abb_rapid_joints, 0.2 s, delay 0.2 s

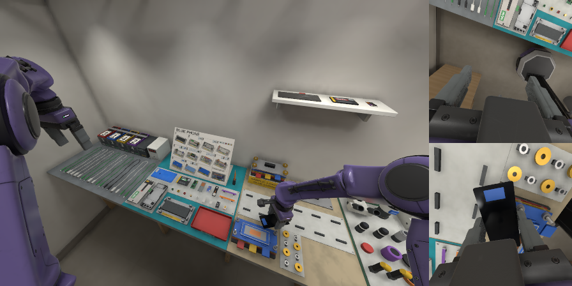R joints 122 8 16 98 -29 -36 114, 497 -185 93, 0 0 -100, -93 -36 0, 55. L joints 154 6 -53 78 48 -98 -24, 416 568 468, 0 0 -100, 0 -100 0, 94. Torso joints 788. Base. Camera 135 18 764, 78 17 -60, 21 -98 0
T_ROB_R: MoveAbsJ [121.8,8.3,16.4,98.0,-29.0,-35.8,114.1], vmax, fine, tool0;
T_ROB_R: g_MoveTo 55.0;
T_ROB_L: MoveAbsJ [153.6,6.2,-53.5,77.6,47.6,-98.1,-24.3], vmax, fine, tool0;
T_ROB_L: g_MoveTo 94.0;
Set_torso [787.7];
Set_base [0.0,0.0,0.0];

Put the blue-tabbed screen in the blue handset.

T_ROB_R: MoveAbsJ [125.1,-5.8,17.1,102.1,-16.8,-29.7,141.1], vmax, fine, tool0;
T_ROB_R: g_MoveTo 52.5;
T_ROB_L: MoveAbsJ [153.6,6.1,-53.4,77.7,47.6,-98.1,-24.2], vmax, fine, tool0;
Set_base [-0.1,0.0,0.0];
